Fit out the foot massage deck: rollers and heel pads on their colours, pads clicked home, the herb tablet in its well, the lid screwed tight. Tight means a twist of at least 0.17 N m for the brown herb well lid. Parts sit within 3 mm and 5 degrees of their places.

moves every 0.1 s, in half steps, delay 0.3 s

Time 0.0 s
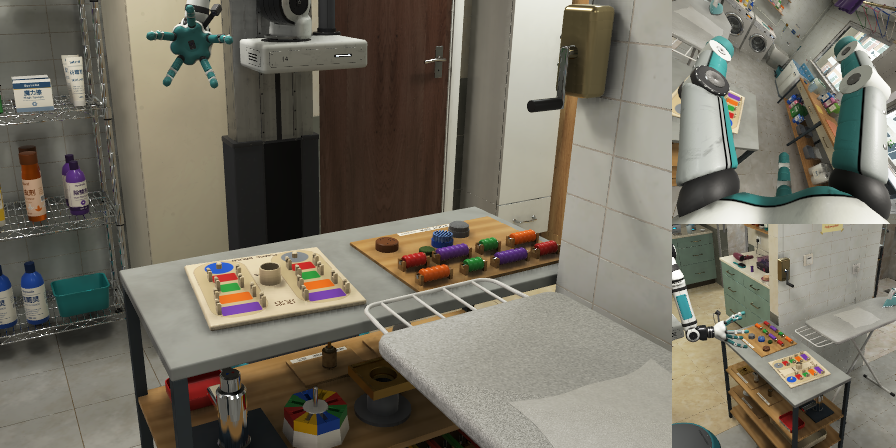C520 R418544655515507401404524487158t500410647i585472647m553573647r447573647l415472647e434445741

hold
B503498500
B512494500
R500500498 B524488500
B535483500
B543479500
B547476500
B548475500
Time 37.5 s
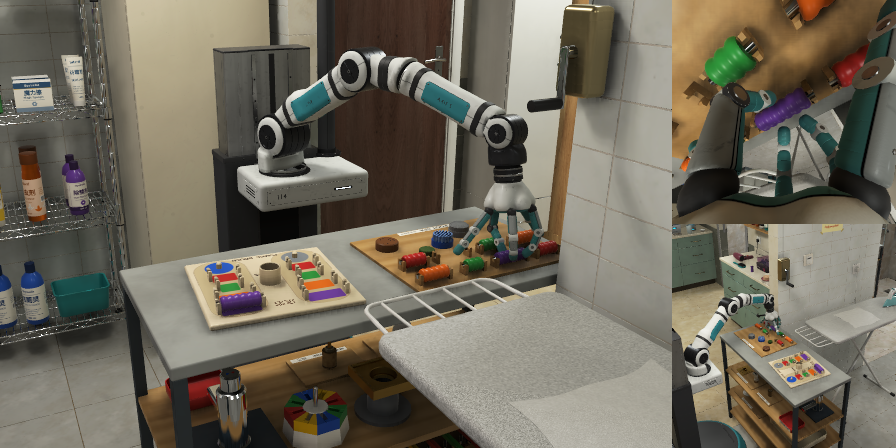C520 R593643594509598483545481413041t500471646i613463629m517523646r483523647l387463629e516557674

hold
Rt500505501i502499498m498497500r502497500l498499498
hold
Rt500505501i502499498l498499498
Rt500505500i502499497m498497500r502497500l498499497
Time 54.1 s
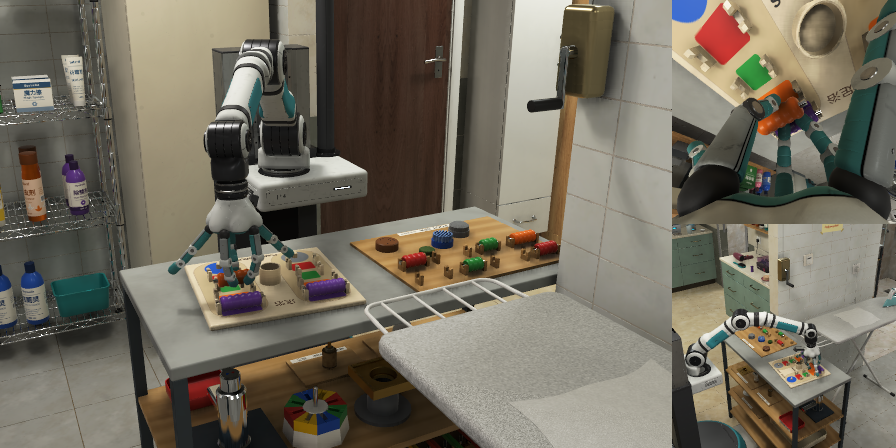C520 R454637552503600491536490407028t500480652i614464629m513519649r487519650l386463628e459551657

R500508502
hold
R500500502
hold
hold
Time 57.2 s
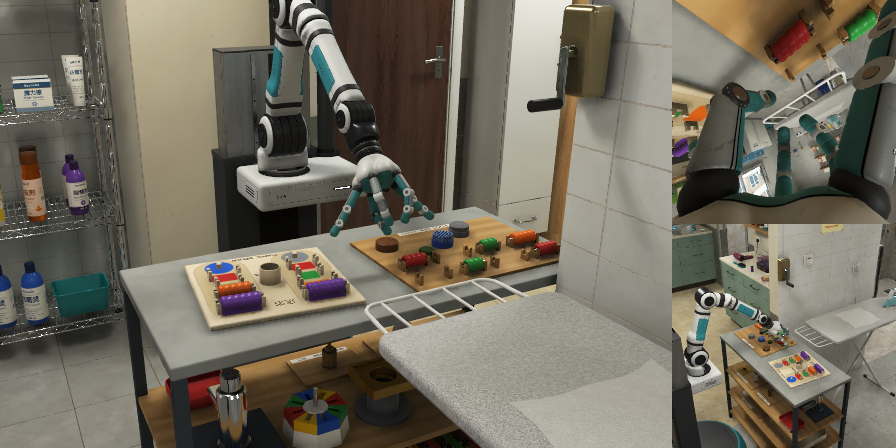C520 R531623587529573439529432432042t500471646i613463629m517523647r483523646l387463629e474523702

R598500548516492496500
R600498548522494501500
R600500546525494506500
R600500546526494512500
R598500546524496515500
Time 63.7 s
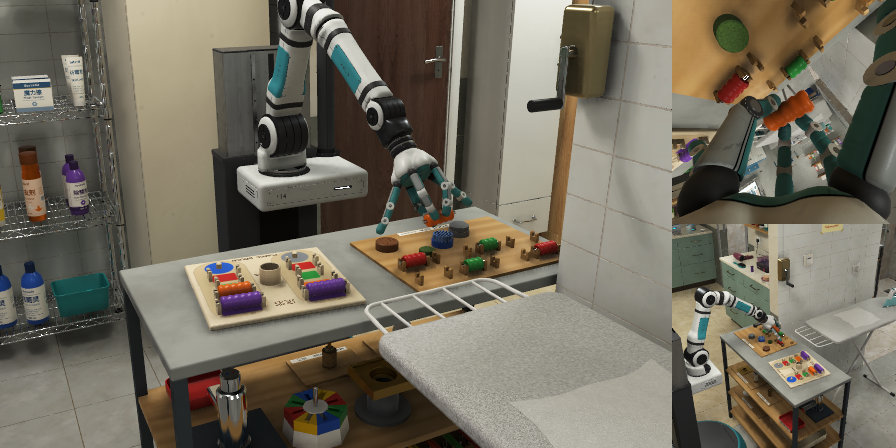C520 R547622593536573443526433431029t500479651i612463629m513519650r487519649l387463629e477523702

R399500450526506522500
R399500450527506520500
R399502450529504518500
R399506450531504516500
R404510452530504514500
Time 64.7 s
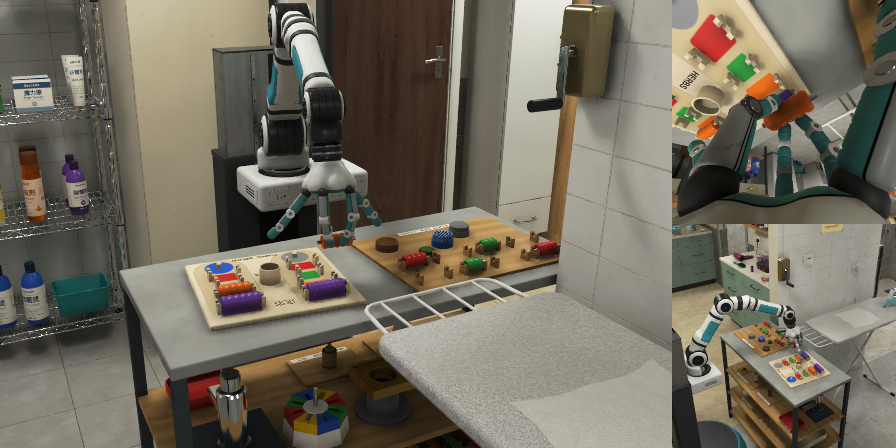C520 R494626568505598482535482408029t500479651i612463629m513520650r487519649l387463629e473536673

hold
hold
hold
hold
hold
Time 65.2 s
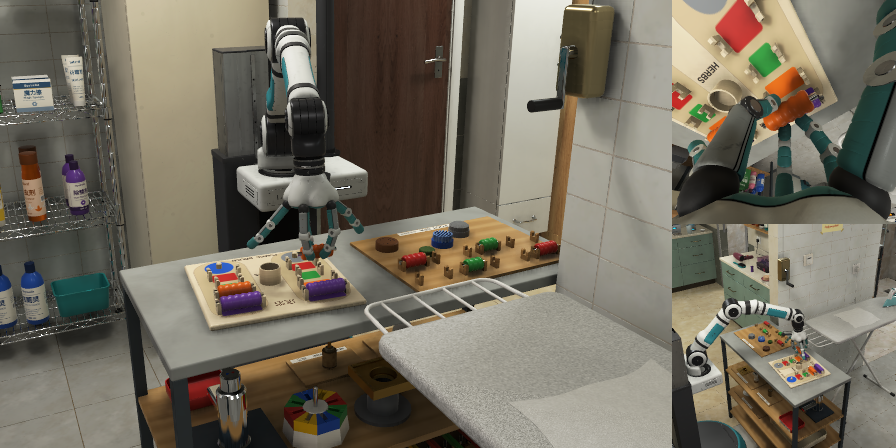C520 R489629565504600491535491407029t500479651i612463629m513520650r487519649l387463629e472540668

R502498502
hold
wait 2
R498522500
R498544500
R498550500
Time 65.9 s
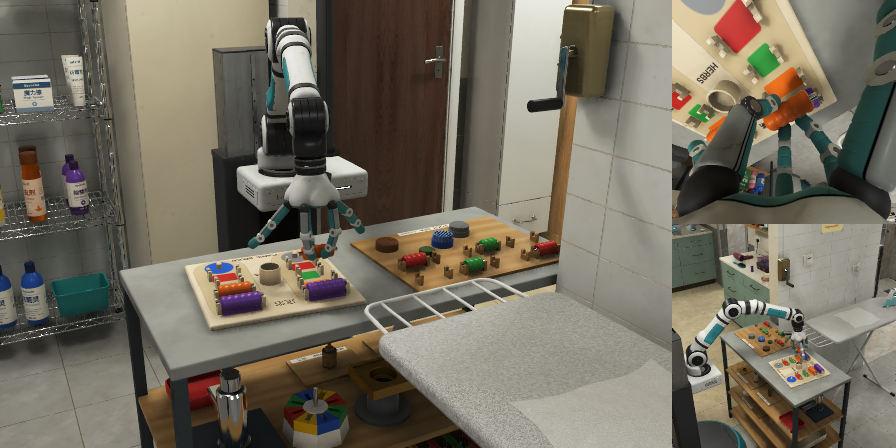C520 R489629565504600491535490407029t500479651i612463629m513520650r487519649l387463629e472540668

R498540502
R498532502
R498522502
R498514502
R500510502
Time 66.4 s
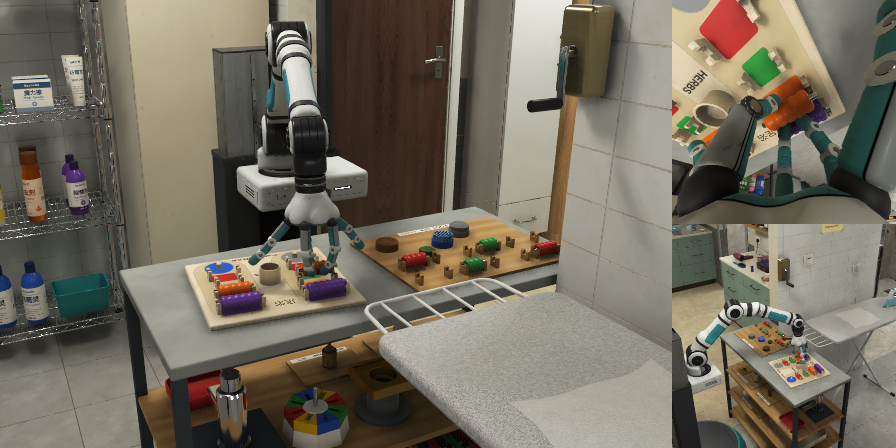C520 R489639565504600491535491407029t500479651i612463629m513520650r487519649l387463629e473542665

hold
hold
hold
Rt500509497i500501500m499498499r501498499l498500498
Rt500503499i500501500m500499500r500499500l499500499
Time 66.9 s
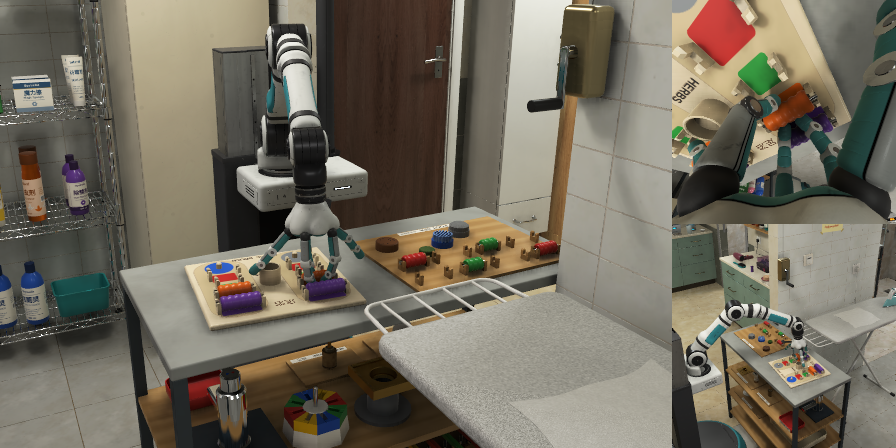C520 R489643565504600491535491407029t500480651i611464630m513520650r487520649l387463629e473543665

Rt500499500i500499500m501500500r500501500l499500500
R498496500i501499499m501500500
R498488500t500499500m501501500r499501500
R498478502t500499500
R500460502498500500500t500497499m502503500r498503500
R507446503494500499500t500495498m503503499r497503499
R532442509483500496500t500495497i501500500m503504498r496504498l500500501
R557448518473500494500t500495497i500500501m504504498r496504498
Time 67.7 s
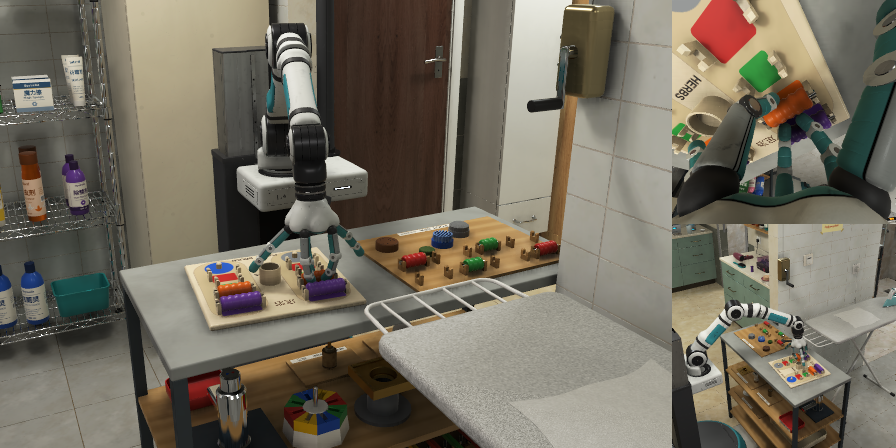C520 R489640565504600491535490407033t500477652i612463629m514521650r486521650l387463628e472542666

R576460523467498493500t500497497i500500501m503503498
R582472524466496491500t500499498m501500499r499501499
R584482524466496487500r501499499
R584484524465496485500t500501500m499498500r501498500
R584488524465496483500m499498500r501498500
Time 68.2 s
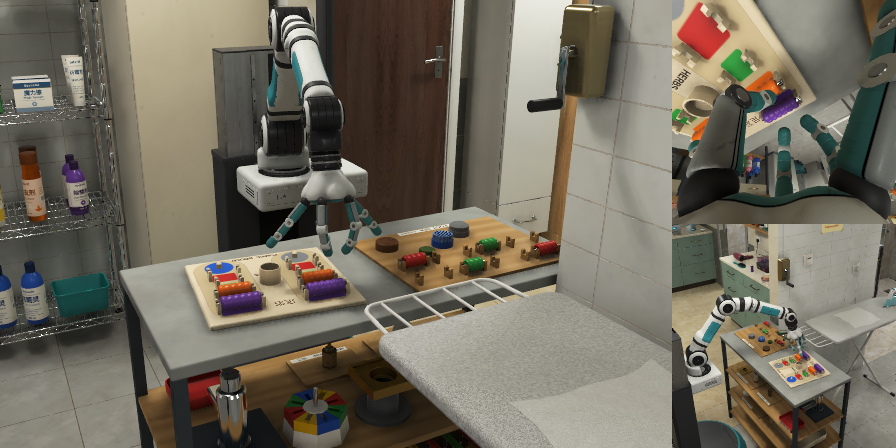C520 R503627568508595470535469411046t500471647i613463629m518525647r482526647l388464630e475531681

R584492524469494480500i500500499r501498500
R584496522475494482500
R584496522484494486500i501500499
R586496521499494492500
R586498519514494498500i502500498
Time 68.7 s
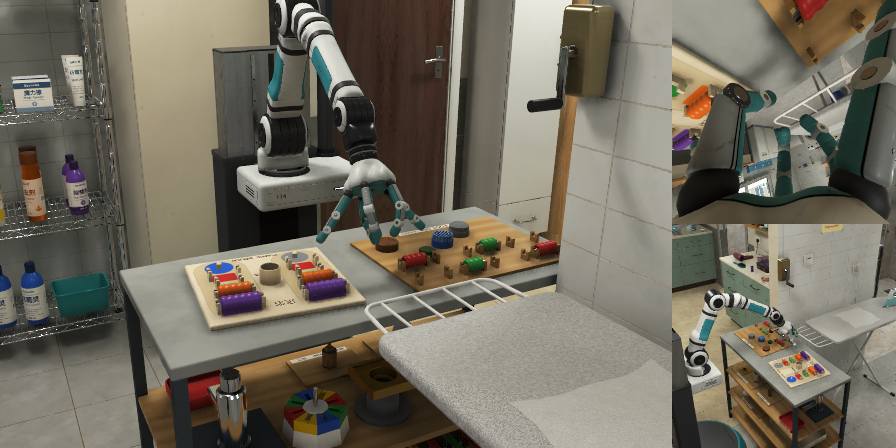C520 R526624573523580444531440427042t500471647i611464631m517523647r483524647l388464630e478527692

R586500517525494506500i504499496
R586504517532494511500
R588506517535494515500i504499496
R586510517533496517500i504499496
R577514515531498520500
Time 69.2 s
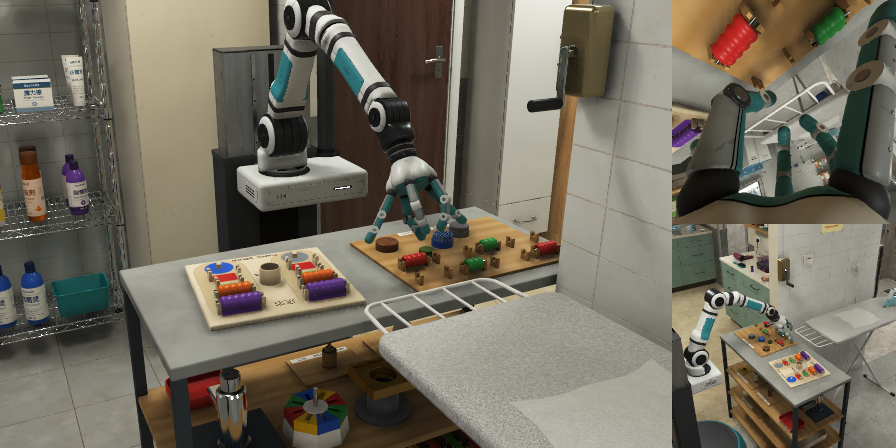C520 R550624578526584452534446423041t500471647i610464632m517523647r483523647l388464630e487531687

R562518511529498520500
R538520508520498515500
R517516506512498510500
R503506504
hold
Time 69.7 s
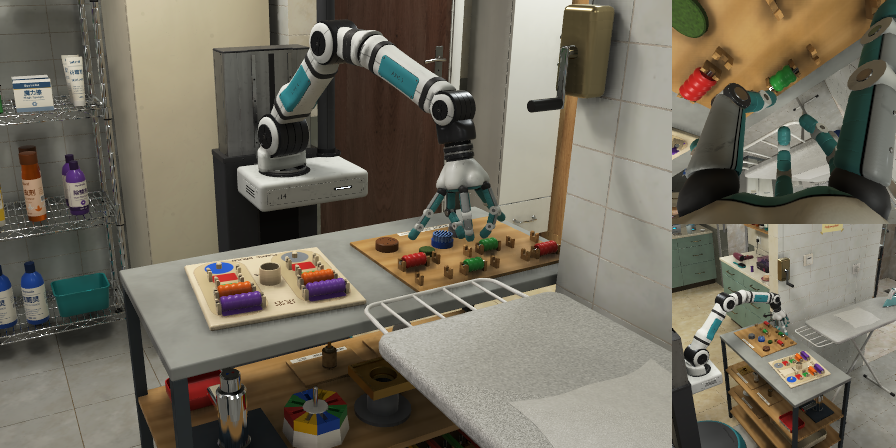C520 R570629583511597479543476413041t500471647i611464631m517523647r483523647l388464630e503546674

hold
hold
R498498500
hold
R498512500
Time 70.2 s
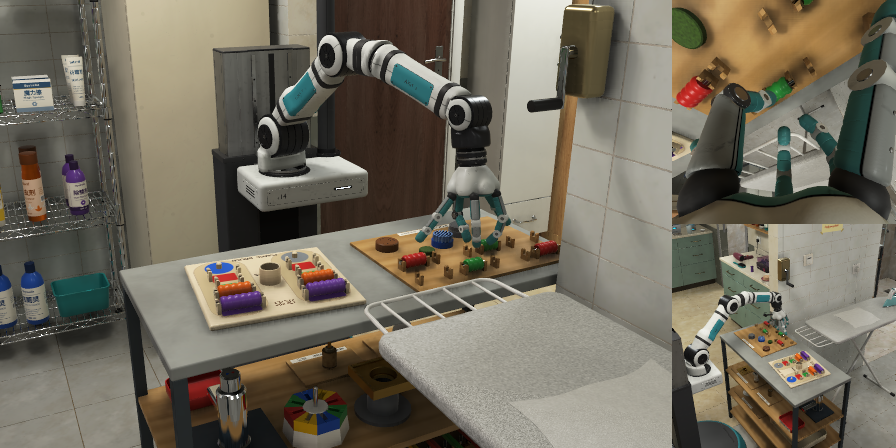C520 R572631583508598482544481412041t500471647i611464631m517523647r483523647l388464630e504548673

R498538500502500500500
R498554500
R498552500
R498538502
R496526503
R496512501
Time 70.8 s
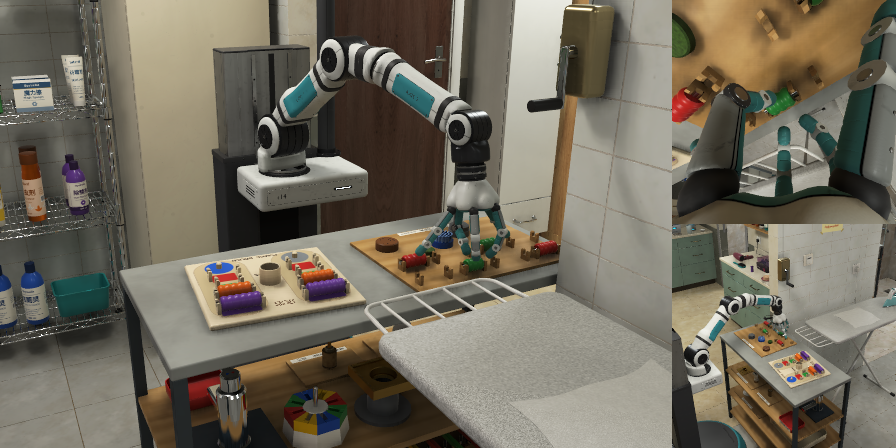C520 R572640583508598483544481412041t500471647i611464631m517523647r483523647l388464630e506551671

R498502500
hold
hold
hold
hold
hold
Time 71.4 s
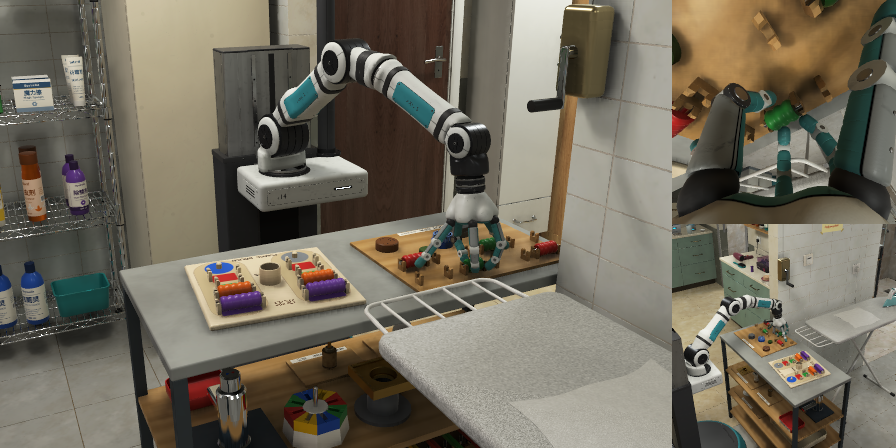C520 R572644583508598483544481412041t500471647i611464631m517523647r483523647l388464630e506552670

R496496501
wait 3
Rt500505501i503499498m498497501r502497501l498499498
hold
Rt500505501i502499498l498499498
Rt500505500i502499497m498497500r502497500l498499498
Rt500505500i502499497m498497500r502497500l498499498
Rt500505500i502499497m498497500r502497500l498499498
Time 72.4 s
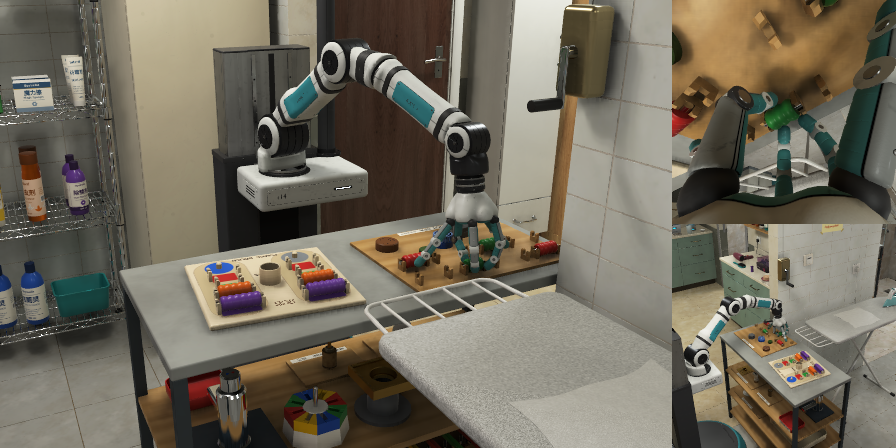C520 R572644583508598483544481412035t500476648i612464629m516521648r485521648l387463629e506552670

Rt500506500i503499497m498497500r502497500l498500497
Ri503499497l498500497
Rt500506499m498497500r502497500
Rt500506499l497499497
Ri502499497m498497500l497499497
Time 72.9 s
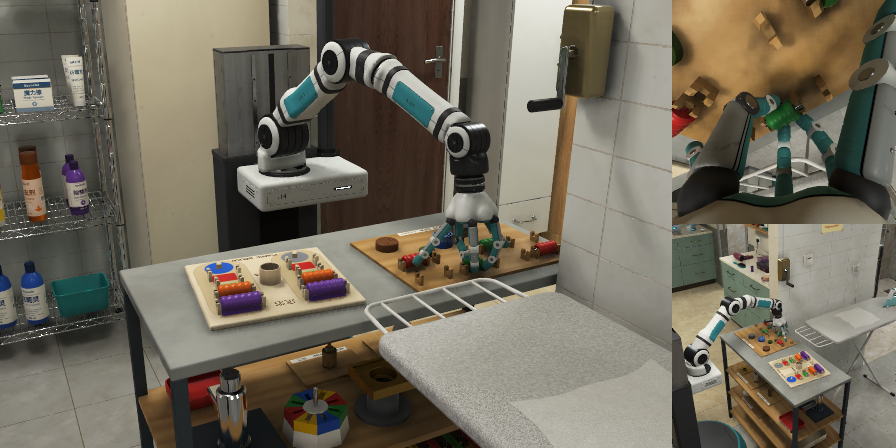C520 R571644583508598483544481412029t500479650i613463629m514519649r487519648l385463627e506552670

Rt500506499r501496500
Rt500508498m498497500l498499497
R498490500
R496478501
R494454499498502498500
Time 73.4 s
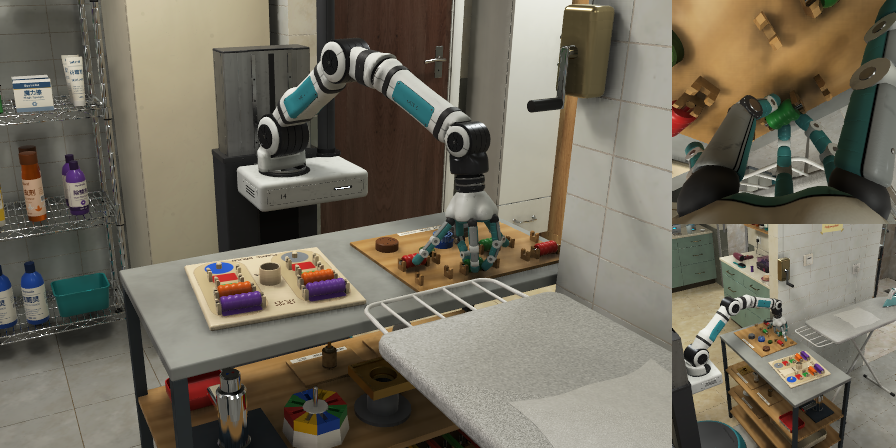C520 R571644583508598483544481412028t500479652i612463630m513519650r487518650l384462626e506552670

R483436496495502495500
R451434495486500490500
R418444492480500485500
R399458489475502484500
R395470486473504484500
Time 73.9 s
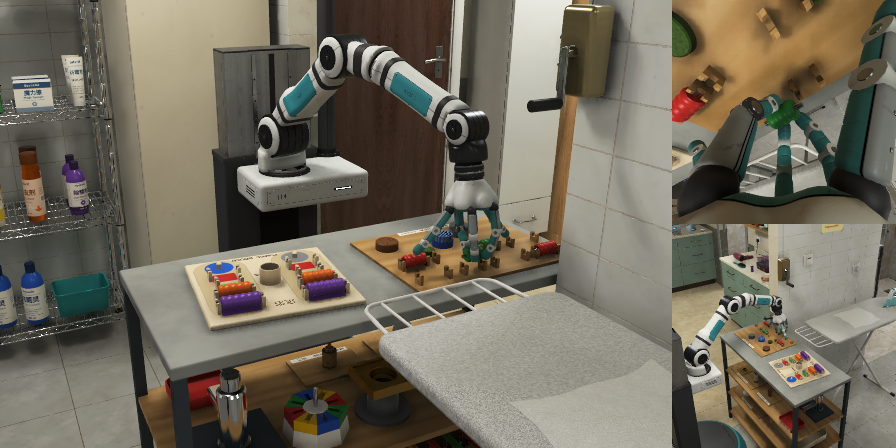C520 R569634582511597480543478413028t500480652i612463630m513520651r487519651l387463628e501544675

R393480486470504486500
R391484486468504489500
R393486488469504493500
R393488486469506495500
R393492486471506498500
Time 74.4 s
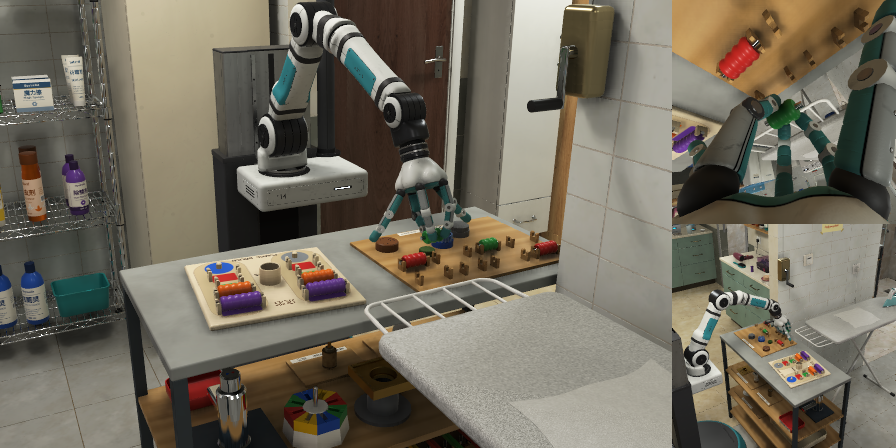C520 R546625579522589459537454420028t500480652i612463630m513520651r487519651l387463629e485531686

R391494486476508504500
R393494486485508508500
R392494484496508511500
R392494482508506513500
R392494480519506515500
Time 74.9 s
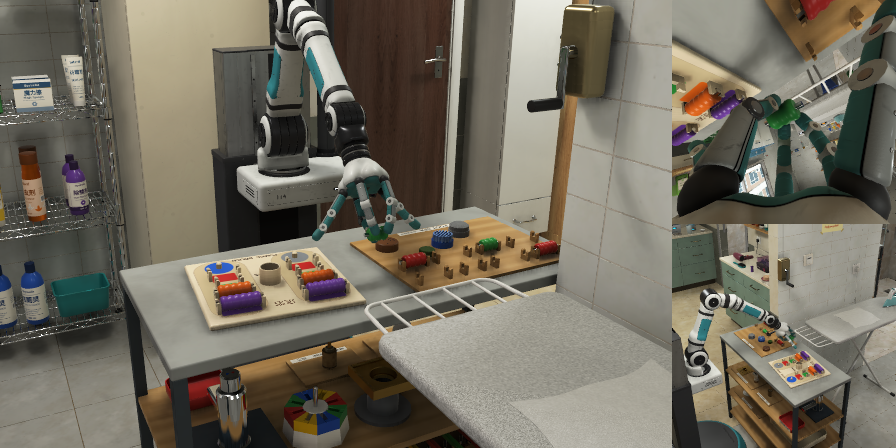C520 R514623574522573435532432434028t500480652i612463630m513520651r487519651l387463629e472524697

R392498482526506514500
R392500482530506514500
R392502482532506511500
R392502480532504509500
R394506482533504505500
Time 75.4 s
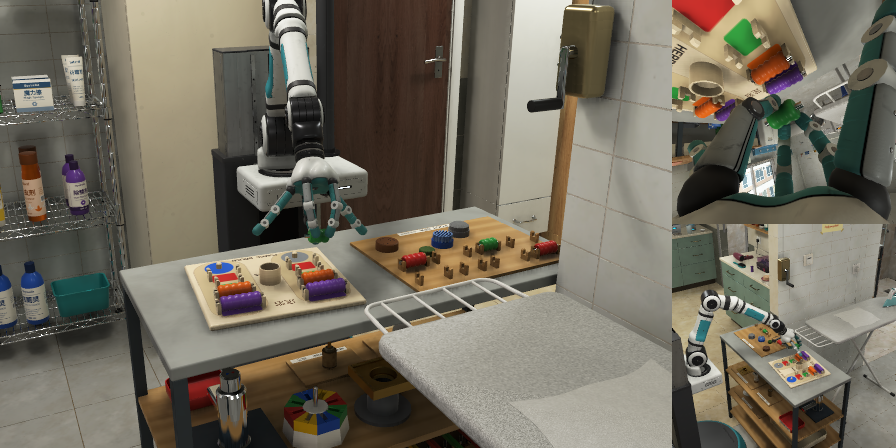C520 R486622569509583445536446424028t500480652i612463630m513520651r487519651l387463629e467525693

R396510481533504503500
R407514484532502499500
R421518486530502498500
R446518492522502499500
R471516496514500498500
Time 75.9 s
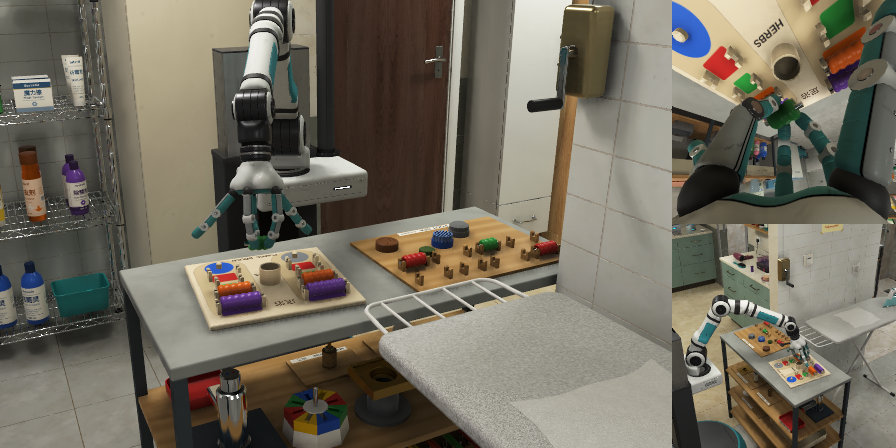C520 R460624565503595470535470411028t500480652i612463630m513520651r487519651l387463629e462531680

R490508500506500499500
hold
hold
hold
hold
